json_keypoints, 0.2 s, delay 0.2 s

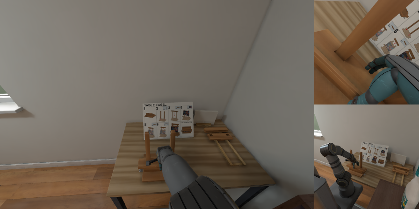R 377 117 86, -14 -1 -99, 99 1 -14, 71, tips 12 -3 104, 18 81 105, 4 81 106. Base. Camera 28 154 714, 84 -5 -53, -5 -100 0
{"arm": {"points": [393.4, 118.4, 204.7, 331.7, 116.7, 92.1, 422.2, 117.4, 79.6], "thumb": [12.4, -3.0, 104.5], "index": [18.2, 81.0, 105.2], "middle": [3.5, 81.1, 105.5]}, "base": [0.0, 0.0, 0.000]}

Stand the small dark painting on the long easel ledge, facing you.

{"arm": {"points": [399.9, 118.2, 251.0, 338.1, 116.5, 138.4, 428.7, 117.1, 125.8], "thumb": [12.5, -3.4, 104.5], "index": [18.2, 81.2, 105.1], "middle": [3.6, 80.7, 105.5]}, "base": [0.0, 0.1, 0.000]}
